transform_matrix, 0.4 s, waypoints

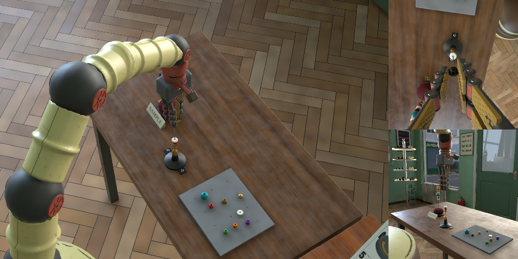R 642 59 242, -1 0 -100, -97 23 1, 16. Camera -192 -575 1602, 49 33 -81, 58 -82 2
matrix: -0.227 -0.974 -0.006 0.642 -0.974 0.227 0.000 0.059 0.002 0.006 -1.000 0.242; gripper: 0.016

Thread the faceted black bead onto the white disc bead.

matrix: -0.227 -0.974 -0.005 0.642 -0.974 0.227 0.002 0.059 0.000 0.006 -1.000 0.182; gripper: 0.000
